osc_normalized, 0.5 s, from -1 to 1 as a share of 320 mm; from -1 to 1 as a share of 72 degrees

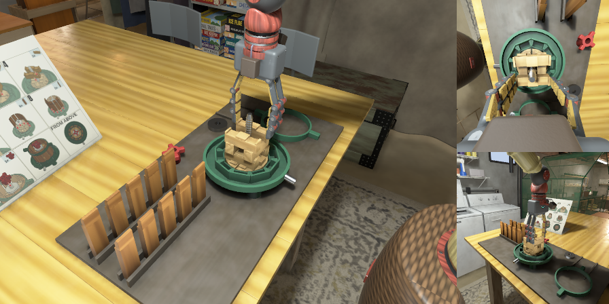R 543 32 149, 0 0 -100, 99 13 0, 80. Camera 196 548 558, 49 -60 -63, -76 -64 2

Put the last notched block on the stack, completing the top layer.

[0.001, 0.000, -0.001, 0.000, 0.000, 0.000, -0.41]
